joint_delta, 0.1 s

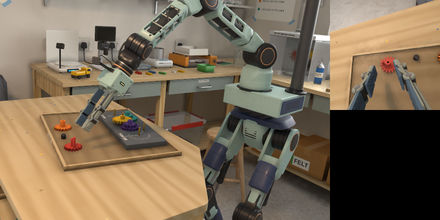R joints 20 54 25 72 -49 26 -143, 806 -94 93, 59 -11 -80, -16 -99 1, 42. Torso joints 327. Camera 1342 764 441, -68 -67 -28, -72 69 8

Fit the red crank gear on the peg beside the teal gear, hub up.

R498514500485499501496500
